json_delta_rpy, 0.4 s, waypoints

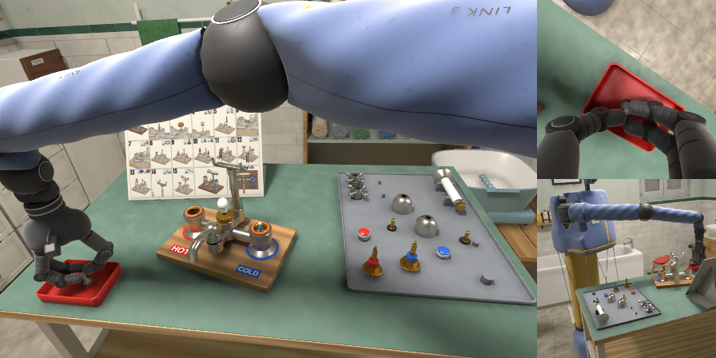R 824 363 34, 1 0 -100, 3 100 0, 0, tips 0 -12 158, 15 11 160, -15 7 159. Base. Camera 227 148 552, 78 -31 -54, -40 -92 -6

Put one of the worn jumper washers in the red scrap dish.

{"arm": {"position": {"x": -0.1, "y": -1.6, "z": -7.4}, "rotation": {"roll": 0.0, "pitch": -0.2, "yaw": 0.0}, "thumb": {"thumb_x": 0.0, "thumb_y": 2.5, "thumb_z": -1.6}, "index": {"index_x": 0.0, "index_y": -4.1, "index_z": -2.0}, "middle": {"middle_x": 0.0, "middle_y": -0.3, "middle_z": -0.2}}, "base": {"forward": 0.0, "left": 0.1, "turn_left": 0.0}}
